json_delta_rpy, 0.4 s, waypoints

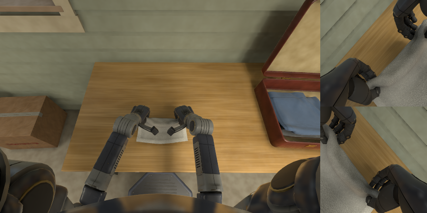R 421 -90 863, 8 0 -100, 94 33 8, 20, tips 15 29 124, 21 65 126, 4 64 125, -13 64 122, -27 67 109. L 421 84 863, 8 0 -100, -96 28 -8, 10, tips 15 -35 123, 21 -61 125, 4 -60 125, -13 -57 122, -27 -58 109. Base. Head 1 60. Camera 98 2 1561, 50 1 -87, 2 -100 0

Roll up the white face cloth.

{"right": {"position": {"x": 12.0, "y": -0.5, "z": 34.2}, "rotation": {"roll": 0.0, "pitch": -5.9, "yaw": 0.0}, "grip": 0.20, "thumb": {"thumb_x": -0.2, "thumb_y": 0.8, "thumb_z": -0.2}, "index": {"index_x": 0.8, "index_y": -0.1, "index_z": 0.0}, "middle": {"middle_x": 0.0, "middle_y": -0.6, "middle_z": -0.2}, "ring": {"ring_x": 0.0, "ring_y": 0.1, "ring_z": 0.0}, "little": {"little_x": 0.1, "little_y": 0.2, "little_z": 0.0}}, "left": {"position": {"x": 10.3, "y": 0.4, "z": 35.1}, "rotation": {"roll": 0.1, "pitch": -5.9, "yaw": 0.0}, "thumb": {"thumb_x": 0.0, "thumb_y": 1.3, "thumb_z": 1.0}, "index": {"index_x": 0.8, "index_y": 0.0, "index_z": 1.0}, "middle": {"middle_x": 0.0, "middle_y": 0.1, "middle_z": 1.0}, "ring": {"ring_x": 0.0, "ring_y": 0.0, "ring_z": -0.1}, "little": {"little_x": 0.0, "little_y": 0.6, "little_z": 0.0}}, "head": {"pan": 0.1, "tilt": -0.1}}
